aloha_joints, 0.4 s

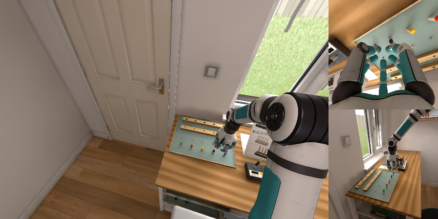R joints -1 30 109 -1 41 -7, 564 12 117, 0 -1 -100, 99 15 0, 28, tips 0 -22 146, 21 -7 146, 13 18 147, -13 18 147, -21 -7 147. Torso joints 693. Base. Camera 22 210 845, 70 21 -68, 28 -96 0
[-0.026, 0.516, 1.907, -0.009, 0.721, -0.118, 0.18, 0.000, -0.022, 0.146, 0.021, -0.007, 0.146, 0.013, 0.018, 0.147, -0.013, 0.018, 0.147, -0.021, -0.007, 0.147, 0.693, 0.000, 0.000, 0.000]

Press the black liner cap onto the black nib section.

[-0.081, 0.605, 1.891, 0.000, 0.643, -0.070, 0.18, 0.000, -0.022, 0.146, 0.022, -0.007, 0.146, 0.013, 0.018, 0.147, -0.013, 0.018, 0.147, -0.021, -0.007, 0.147, 0.693, 0.000, 0.000, 0.000]
